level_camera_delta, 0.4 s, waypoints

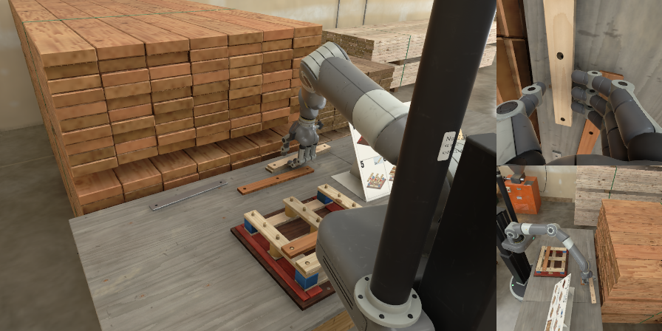R 188 671 1255, -12 98 16, 59 20 -78, 46, tips 0 -73 176, 30 -4 167, 0 -4 167, -30 -4 167. Base. Camera 701, 0 48 88, 100 0 0

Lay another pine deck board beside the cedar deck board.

R500507500500500500499t500500500i500500500m500500500r500500500 B500500500
